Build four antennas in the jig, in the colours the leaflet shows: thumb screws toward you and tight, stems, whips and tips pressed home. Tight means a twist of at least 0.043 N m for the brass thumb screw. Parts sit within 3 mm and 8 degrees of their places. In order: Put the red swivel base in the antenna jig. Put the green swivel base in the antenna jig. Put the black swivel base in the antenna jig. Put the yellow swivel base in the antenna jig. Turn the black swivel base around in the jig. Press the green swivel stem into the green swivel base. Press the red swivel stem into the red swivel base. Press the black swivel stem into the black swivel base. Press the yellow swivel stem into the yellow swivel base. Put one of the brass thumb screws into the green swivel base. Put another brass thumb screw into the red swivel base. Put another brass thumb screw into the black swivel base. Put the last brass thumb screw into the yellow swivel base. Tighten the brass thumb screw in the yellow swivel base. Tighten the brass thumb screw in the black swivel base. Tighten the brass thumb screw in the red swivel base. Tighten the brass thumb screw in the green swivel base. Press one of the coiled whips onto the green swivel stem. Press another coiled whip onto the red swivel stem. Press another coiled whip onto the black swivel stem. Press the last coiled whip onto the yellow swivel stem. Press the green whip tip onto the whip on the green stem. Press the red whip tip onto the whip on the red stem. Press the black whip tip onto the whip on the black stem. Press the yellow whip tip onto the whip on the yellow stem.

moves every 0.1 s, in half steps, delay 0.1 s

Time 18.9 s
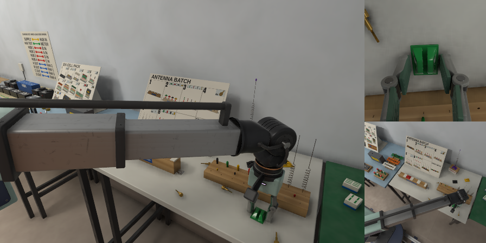C524 R550614354500600500421500561030e526555348

hold
hold
hold
R500500500500500500490
hold
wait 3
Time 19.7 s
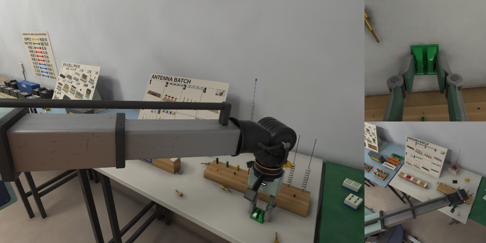C524 R550614354500600500421500561027e526555348

hold
R500484500
R497466501
R485446511500504500500
R469432525499510502500
R438430549499520502500
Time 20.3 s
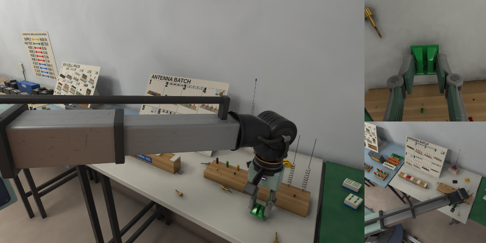C524 R549609355500600500422500562027e526551348

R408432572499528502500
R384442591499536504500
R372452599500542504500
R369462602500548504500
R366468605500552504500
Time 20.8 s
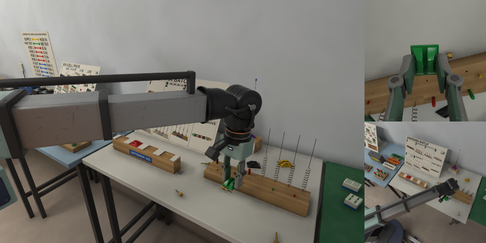C524 R531598369498600500436499577027e511540360

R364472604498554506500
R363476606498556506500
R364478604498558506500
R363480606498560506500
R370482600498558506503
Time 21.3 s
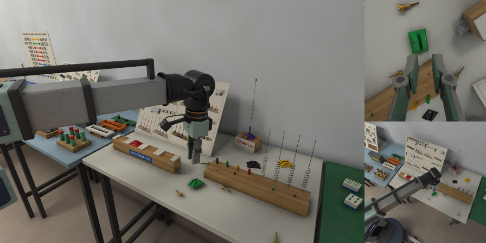C524 R502592392495600499472499596018e483535380

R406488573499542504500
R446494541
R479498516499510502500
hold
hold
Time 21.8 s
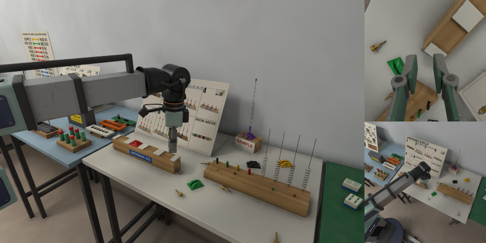C524 R490590401493600499490500600021e473534387

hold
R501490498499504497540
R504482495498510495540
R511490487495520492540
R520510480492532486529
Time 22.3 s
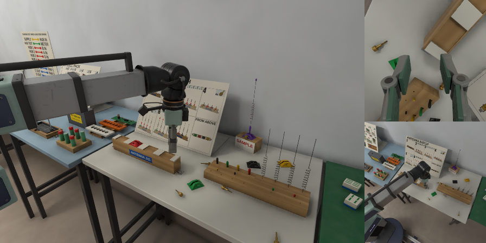C524 R491589400495600499495501600062e473532387

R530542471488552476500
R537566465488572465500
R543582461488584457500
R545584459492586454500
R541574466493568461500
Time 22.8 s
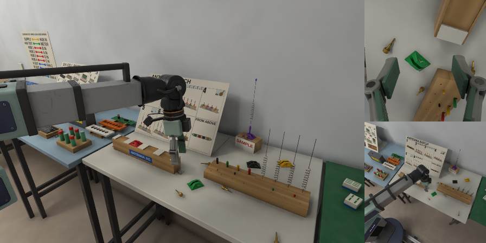C524 R498600394513599489539505592067e469543386

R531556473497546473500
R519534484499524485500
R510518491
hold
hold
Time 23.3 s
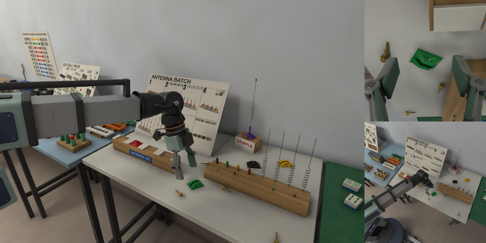C524 R502607390522596484557500582067e469550385

hold
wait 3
R506500496499490504473
R512502492499476508500
R518502487497450518500
R522502487497426525500
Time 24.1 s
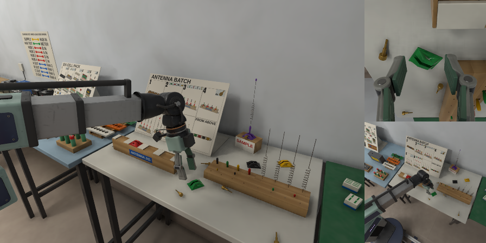C524 R503608390521597485552502586040e469550385

R525502484499406530500
R525504484502396533500
R523508483506392530500
R521512484507398526500
R515518489507416520500
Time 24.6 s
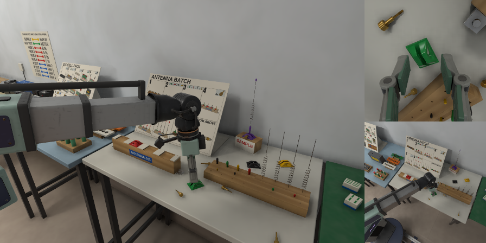C524 R507609387508600495491506599040e480549378

R511524493507440515500
R505528498
R503530499502484505500
R500522500
R500514500500498500481
